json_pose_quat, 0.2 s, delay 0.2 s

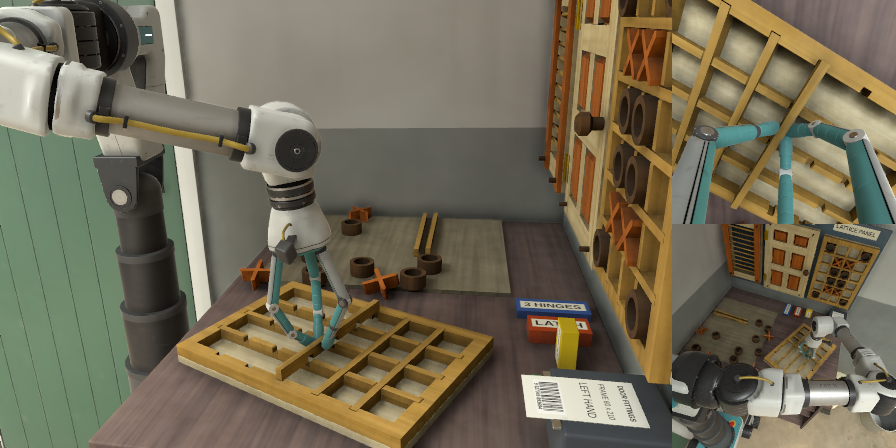R 453 -407 42, 10 4 -99, -88 48 -7, 6, tips 0 -12 199, 5 6 197, -5 6 198. Base. Camera 600 -1120 458, -15 93 -32, 99 14 -4
{"arm": {"position": [0.453, -0.407, 0.042], "rotation": [0.054, -0.512, 0.858, -0.009], "gripper": 0.006, "thumb": [0.000, -0.012, 0.199], "index": [0.005, 0.006, 0.197], "middle": [-0.005, 0.006, 0.198]}, "base": [0.000, 0.000, 0.000]}

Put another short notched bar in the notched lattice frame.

{"arm": {"position": [0.453, -0.408, 0.043], "rotation": [0.057, -0.512, 0.857, -0.015], "gripper": 0.000, "thumb": [0.000, -0.001, 0.195], "index": [-0.001, 0.000, 0.194], "middle": [0.001, -0.002, 0.194]}}
